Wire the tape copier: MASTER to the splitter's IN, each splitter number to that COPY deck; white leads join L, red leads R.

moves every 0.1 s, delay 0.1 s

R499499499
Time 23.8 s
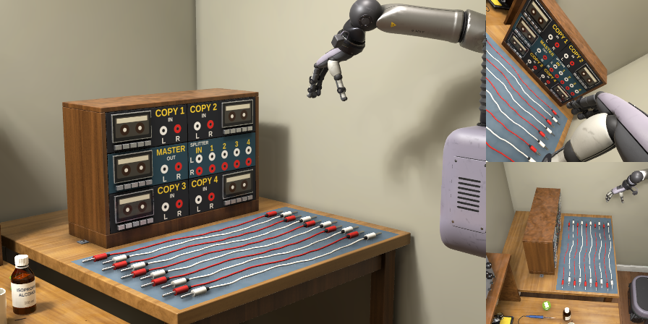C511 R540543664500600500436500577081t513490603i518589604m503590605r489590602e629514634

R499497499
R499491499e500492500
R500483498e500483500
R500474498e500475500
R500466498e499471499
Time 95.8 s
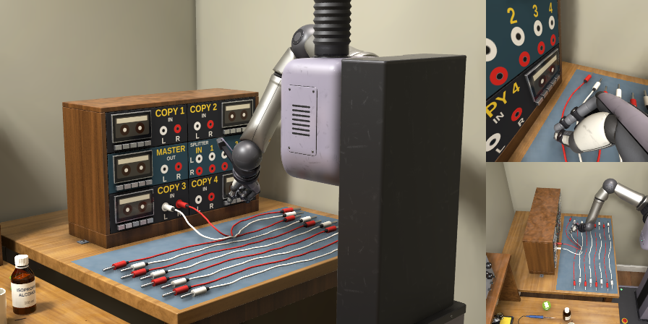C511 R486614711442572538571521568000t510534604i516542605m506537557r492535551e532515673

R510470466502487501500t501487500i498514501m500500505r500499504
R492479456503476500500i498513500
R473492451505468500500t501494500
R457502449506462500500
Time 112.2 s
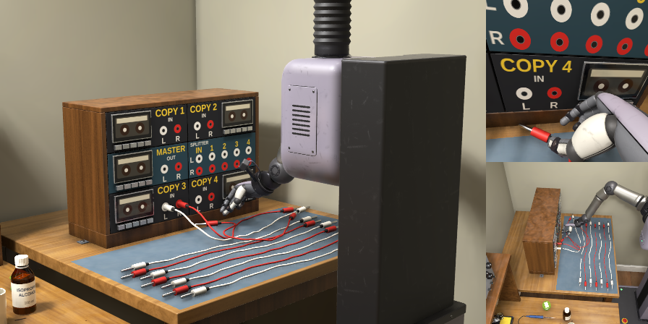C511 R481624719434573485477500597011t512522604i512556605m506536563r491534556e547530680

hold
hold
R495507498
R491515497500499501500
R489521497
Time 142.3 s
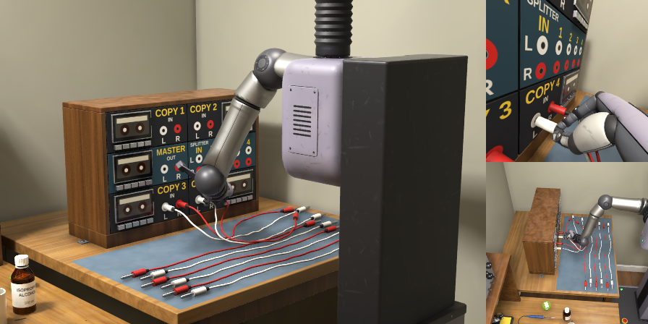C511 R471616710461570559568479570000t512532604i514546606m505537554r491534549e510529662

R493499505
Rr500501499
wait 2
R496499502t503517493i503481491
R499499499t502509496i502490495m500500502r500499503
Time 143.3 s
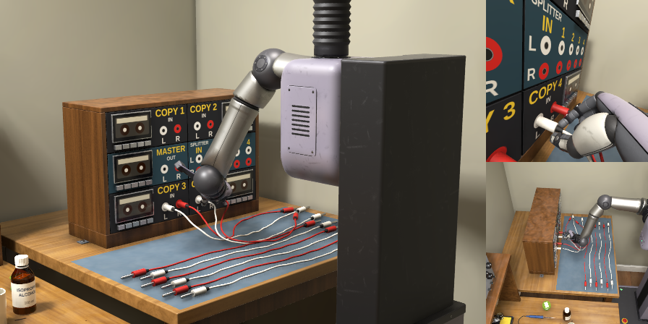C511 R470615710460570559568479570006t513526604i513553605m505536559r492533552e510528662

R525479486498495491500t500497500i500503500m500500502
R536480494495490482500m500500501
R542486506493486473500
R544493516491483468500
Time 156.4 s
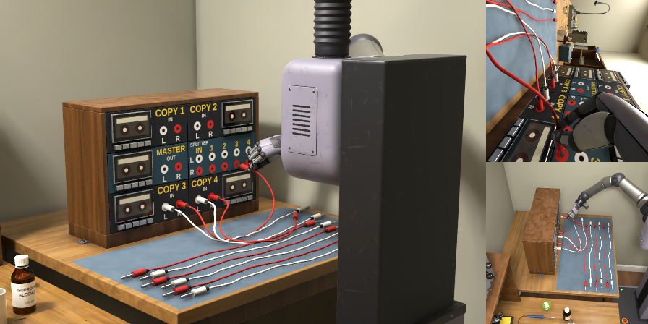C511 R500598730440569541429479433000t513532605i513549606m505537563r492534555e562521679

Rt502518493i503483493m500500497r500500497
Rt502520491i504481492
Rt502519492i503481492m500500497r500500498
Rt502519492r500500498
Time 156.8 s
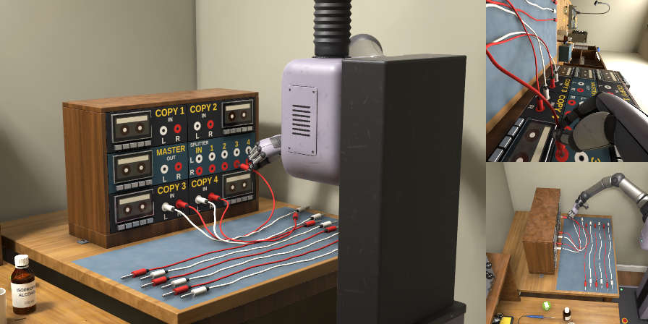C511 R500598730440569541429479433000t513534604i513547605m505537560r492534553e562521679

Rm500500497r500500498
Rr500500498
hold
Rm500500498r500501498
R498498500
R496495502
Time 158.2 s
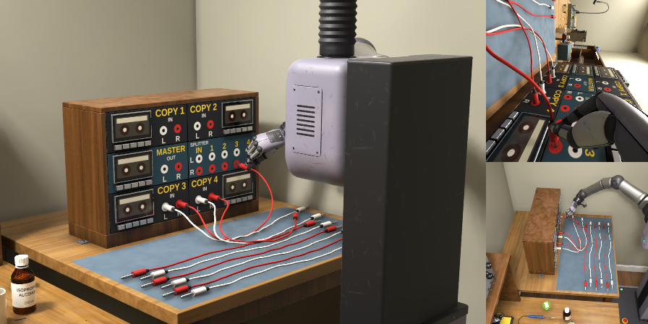C511 R497595734440569540429479432000t523537603i513547606m506538553r492536547e556524680

Rt490504499i501493497
hold
Rm500500502r500500501
R488505506
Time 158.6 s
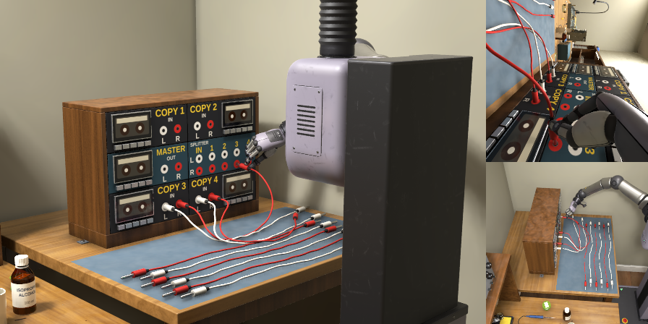C511 R497595734440570540429479432000t525538603i513547605m506537556r492535550e556524680

R490504504
R493503503
R495502502
R497501501
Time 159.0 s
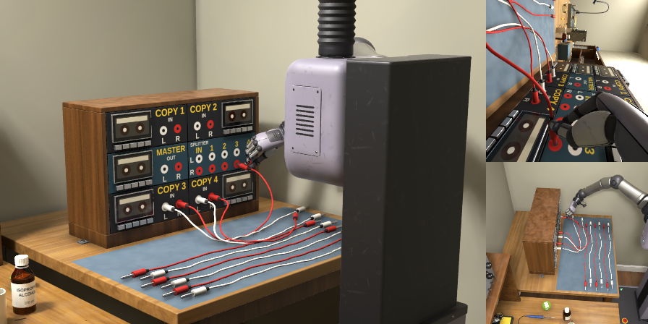C511 R497595734440570540429479432000t525538603i513547605m506537558r492535551e556523680

R498500500r500500501
R498500500
Rt490503499
hold
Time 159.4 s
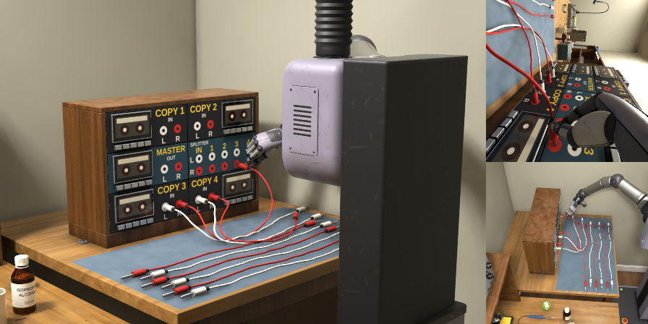C511 R498595734440569541429479432000t523538603i514547605m506537558r492535551e558522680

hold
hold
Rt496504499i501493498
Rt496502499i501494498
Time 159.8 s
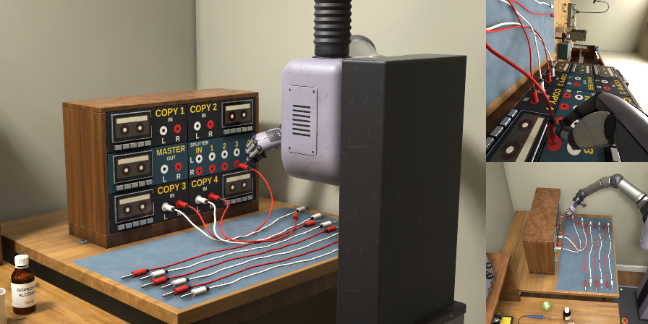C511 R497594734440569541429479432000t517538603i514546605m506537558r492535551e558522679

Rt496495501i500501500m500500502r500499502
Rt495486501i499509500m500500504r500499503
Rt496484501i499512500m500500504r500499504
Ri499512500r500500502
hold
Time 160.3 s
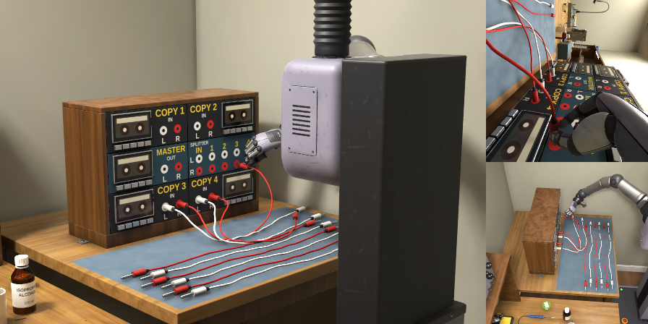C511 R497595734440569541429479433005t513527604i513553605m506537561r492534554e558522679

Rt500497500i500502500
Ri500499500
hold
hold
R501502497502498502500
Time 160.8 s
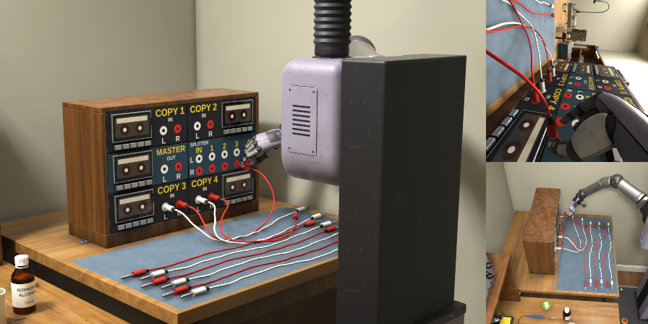C511 R497595734440569541429479433014t513521604i513558605m506537562r492534555e558522679

R501505495504497503500
R502508494505496504500
R502508494505495504500
R502506496504496503500
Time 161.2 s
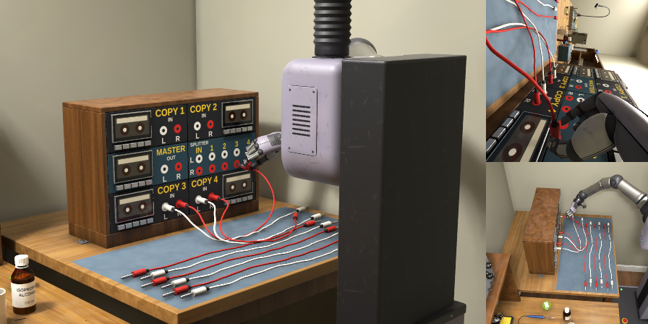C511 R498597733437566541432479430014t513521604i513558605m506537562r492534555e559523680

hold
R500500498
hold
hold
hold
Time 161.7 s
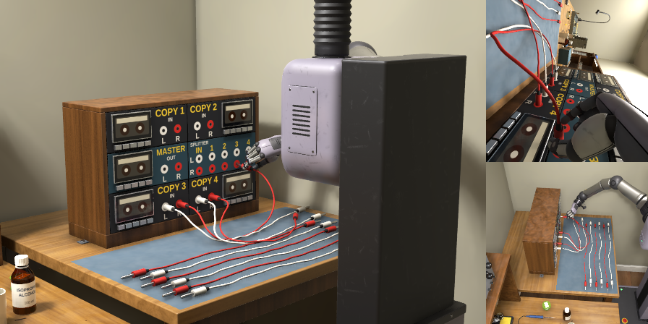C511 R498598733434563541435480427014t513521604i513558605m506537562r492534555e559525680

Rt500505500i500497500
hold
Rt500505500i500497500
Rt500504500i500497500
Rt500504500i500497500
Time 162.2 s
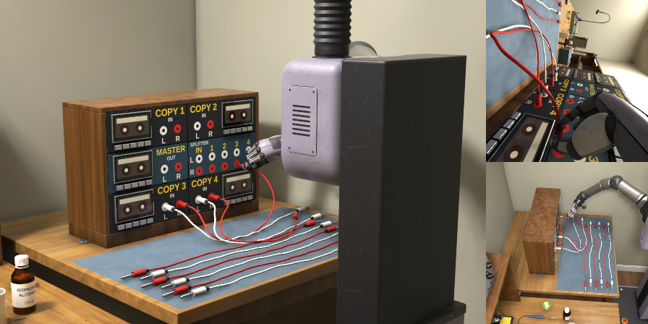C511 R498598733434563541435480427008t513525605i513556605m506537562r492534555e559525680

Rt500505500i500496500
Rt500505500
Rt499500500
Rt500508497i501492498r500500499
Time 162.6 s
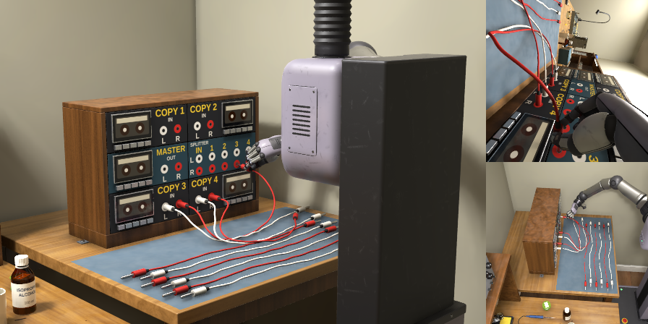C511 R498598733434563541435480427003t513529605i513553605m506537562r492534555e559525680

Rt502518493i503484494m500500497r500500497
Rt503525489i504478490
Rt503523490r500500498
R499498498499501499500t503523490i504478490m500500497r500500498
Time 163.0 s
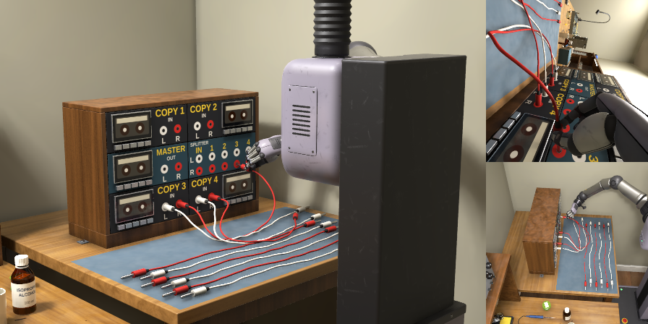C511 R498598733434563541435480427000t513531604i514551605m506537560r492534553e559525680

R498497498497502497500r500500498
R498495497495504495500t502520492i503481492m500500497r500500498
R497494498493504493500t501513496i502488496r500500498
R498494498494504494500t501510497i501490497m500500498r500501498
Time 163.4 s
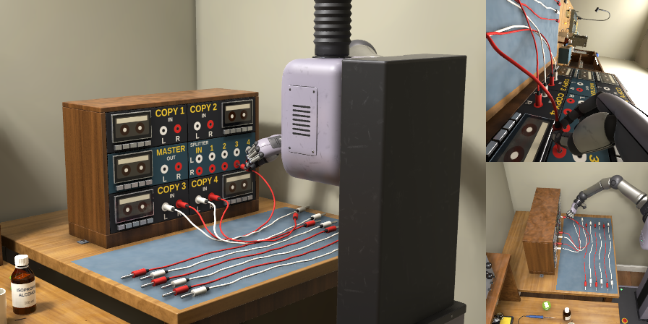C511 R498597733437566541433480429000t513531604i513551605m506537557r492534551e559524680

Ri502490497m500500498r500501498
Rm500500498r500501498
Rm500501498
hold
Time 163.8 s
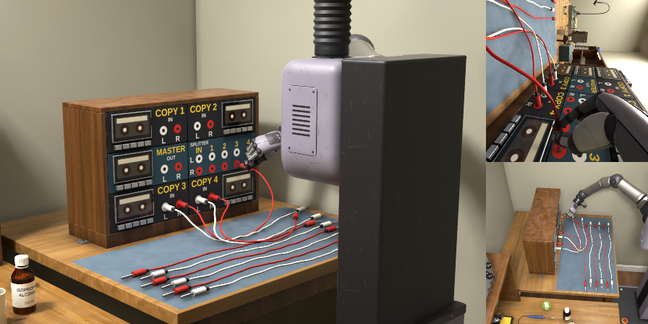C511 R497596732442571539429479432001t513531605i513551605m506537554r492535548e557521679

hold
R500498500499499498500
R500497501497497497500
R500496502496496496500
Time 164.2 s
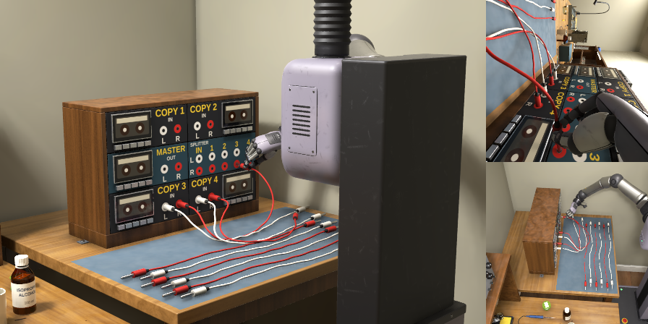C511 R497596732442571539429479432001t513531605i514551605m506538553r492535547e557521679

R500496502496496496500
hold
hold
hold
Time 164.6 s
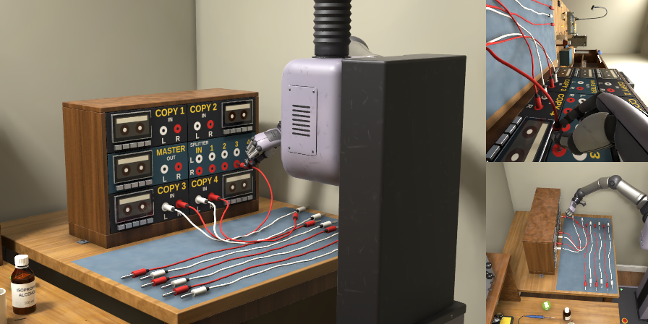C511 R497596733443575534431479430001t513531605i514551605m506538553r492535547e554522679

hold
R496499502
R493499505
R492499505t502510496r500501499
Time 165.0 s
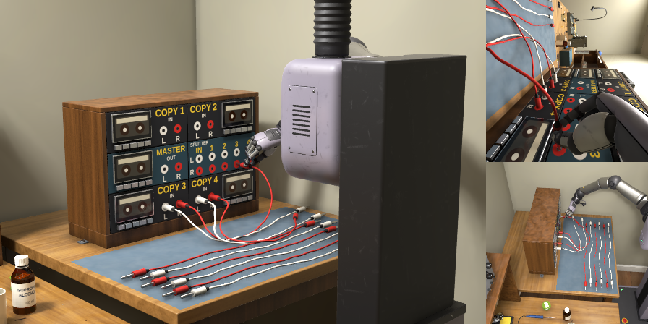C511 R497596734444576533431480430001t513531605i514551605m506538553r492535547e554523680

R494498504500500500500t501512496i501488496
Rr500501500
Rt500502499i500499499m500500501r500500501
Rt500503499i500498499m500499502r500499502
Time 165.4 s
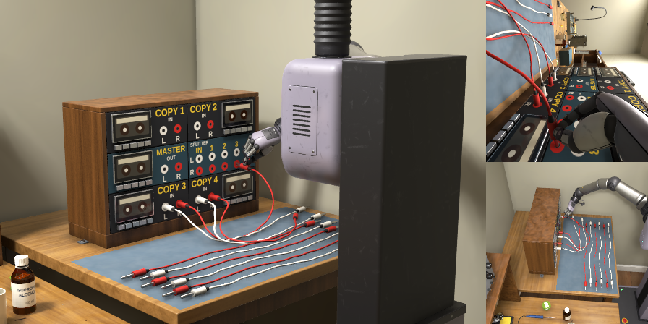C511 R496595735444576533431479430000t513536603i514546604m506538553r492536547e552524680

Ri500497499m500499503r500499503
Rt500502499i500497499
Rt500495501i500503501m499500504r500499504
Rt499488501i499508501r500499505
Rt500486502i499510502r500499505
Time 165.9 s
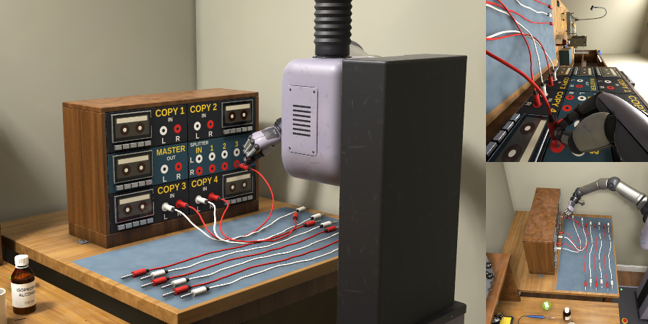C511 R496595735444576533431479430000t513535603i514547604m506537557r492535550e552524680

Rt500488501i499509501m500500502
R499499499t500494501i499504501m500500502
Rt500498500i500501500
Rm500500502
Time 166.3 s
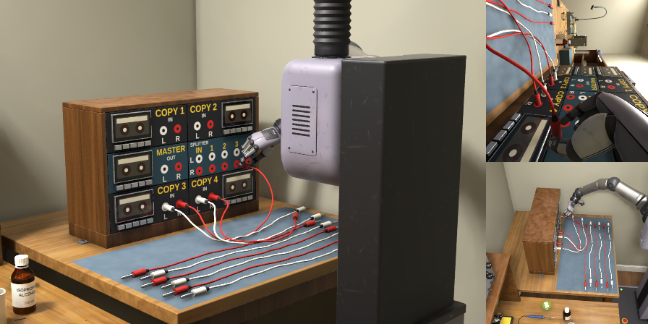C511 R495596735444576533431479430013t513521604i513558606m505537560r492534555e552525680

Rt500501500
hold
Rm500500501
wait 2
R505500492502502502500e516493500
R509502486504504504500e526487499
R512504483504504505500e527486498
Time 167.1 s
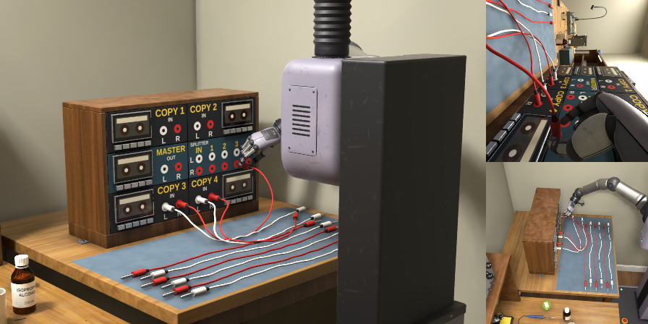C511 R496596735444576533431480431013t513522605i513557605m505537562r492534555e552524680

R511504484
R507504489502501502500
hold
R501501497
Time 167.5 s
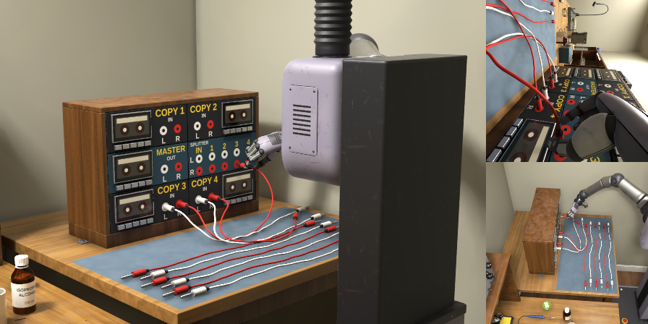C511 R499597730442572538430479432013t513522605i513557605m505537562r492534555e559521679

hold
hold
hold
Rt500505500i500495500
hold
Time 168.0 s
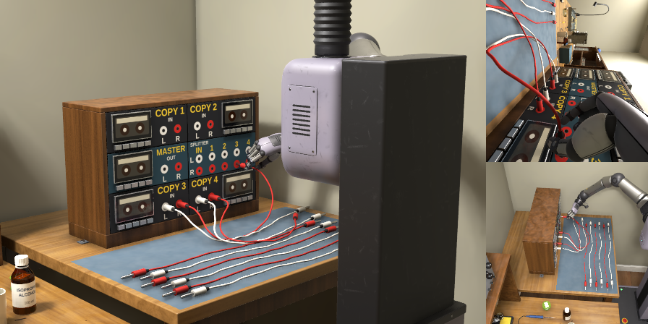C511 R499597730442571539430479432012t513522605i513557605m505537562r492534555e560521679

Rt500505500i500495500
Rt500505500i501494500
Rt500505500i501494500
Rt500505500i501494500
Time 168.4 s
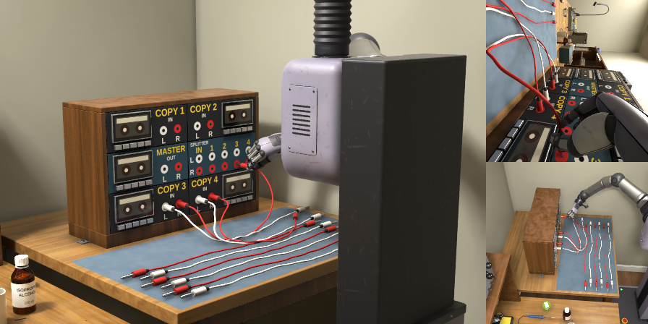C511 R499597730442571539430479432002t513528605i514550606m505537562r492534555e560521679

Rt499505500i500494500
Rt500502500
Rt501506498i501494497m500500499r500500499
Rt501513496i502487495m500500497r500500497
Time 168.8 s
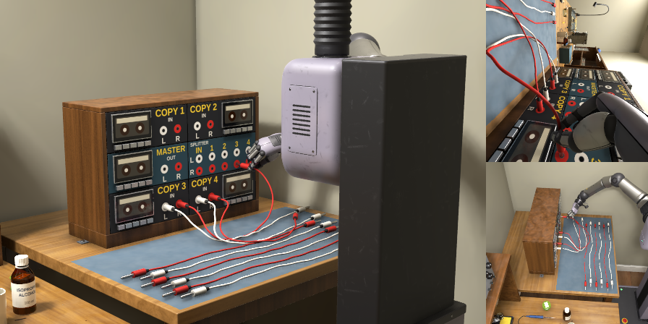C511 R499597730442571539430479432000t513531605i513546606m505537562r492534555e560521679

Rt501514495i502486495
Rt501514495m500500497r500500498
R499498499t500507498i501494498m500500497r500500498
R498497500r500500498
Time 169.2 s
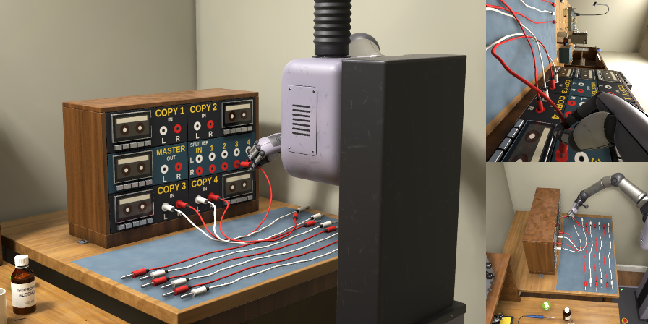C511 R499597730442571539430479432000t513536604i514541605m505537559r492534552e560521679

R498497501m500500497r500500498
R498497501i501493497r500500498
Rt501509497i502491497m500500498r500500498
Rt501511496i502490496m500500498r500501498
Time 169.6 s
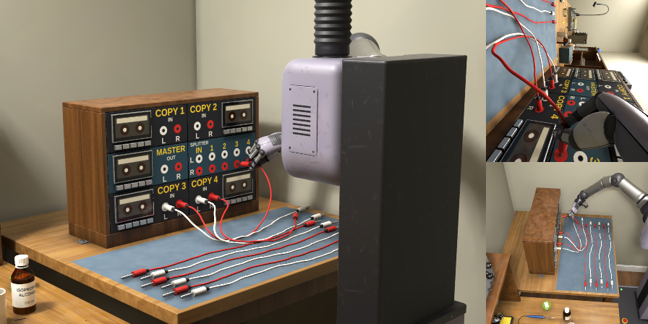C511 R499597730442571539430479432000t513535604i514540605m505537555r492534550e560521679

Rt501513495i502488495r500501498
Rt501516493i501486493m500501498
Rt501518493i502484492r500501499
Rt501519492i503482491
R498500500t502519492
